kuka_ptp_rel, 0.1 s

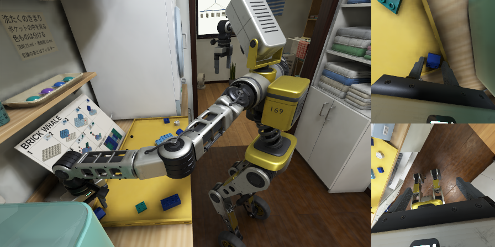R joints 132 43 -94 117 -52 98 -105, 311 -142 290, 0 0 -100, 0 -100 0, 110. L joints 122 99 -124 61 -93 86 -30, 252 704 38, 0 0 -100, -10 99 0, 44. Torso joints 390. Base. Camera -214 734 571, 59 -61 -53, -74 -67 -6

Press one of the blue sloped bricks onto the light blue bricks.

L: PTP_REL {A1 -0.10, A2 -0.09, A3 -0.21, A4 -0.11, A5 0.21, A6 -0.24, A7 -0.04}
